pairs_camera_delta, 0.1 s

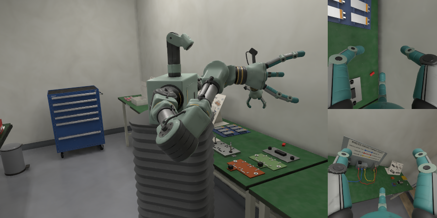R 412 -106 809, 100 2 -3, -4 21 -98, 142, tips 0 -82 147, 71 41 147, -71 41 147. L 674 -38 1794, 36 67 64, 39 -74 55, 92, tips 0 55 147, 47 -27 147, -46 -27 147. Base. Camera 1504, -6 -97 -24

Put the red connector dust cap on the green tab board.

R: position x=+0 y=+0 z=+0 rotation rx=+0.1 ry=+0.0 rz=+0.0 | L: position x=+18 y=+38 z=-23 rotation rx=+1.6 ry=+2.0 rz=+0.0 grip=-17 thumb thumb_x=+0 thumb_y=-6 thumb_z=+0 index index_x=-10 index_y=+6 index_z=+0 middle middle_x=+10 middle_y=+6 middle_z=+0 | base forward=+0 left=+0 turn_left=+0.0
